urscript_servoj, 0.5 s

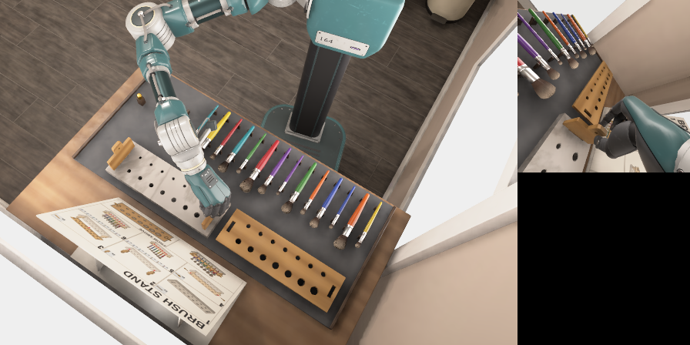R joints 60 58 -62 100 87 -51 -45, 584 -167 106, 35 -4 -94, 28 96 7, 7, tips 15 31 125, 16 63 125, 7 43 74, -10 41 66, -22 39 59. Torso joints 656. Base. Camera 849 -14 1083, -37 -7 -92, -31 95 6
servoj([1.0527, 1.0074, -1.0829, 1.7523, 1.5115, -0.8945, -0.7927])
rq_move(236)
set_thumb([0.015, 0.031, 0.125])
set_index([0.016, 0.063, 0.125])
set_middle([0.007, 0.043, 0.074])
set_ring([-0.010, 0.041, 0.066])
set_little([-0.022, 0.039, 0.059])
set_torso([0.656])
set_base([0.000, 0.000, 0.0000])

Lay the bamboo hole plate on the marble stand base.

servoj([1.1343, 1.0088, -1.0647, 1.7873, 1.5083, -0.9672, -0.6929])
rq_move(233)
set_thumb([0.015, 0.029, 0.125])
set_index([0.016, 0.064, 0.125])
set_ring([-0.010, 0.040, 0.065])
set_little([-0.021, 0.039, 0.058])
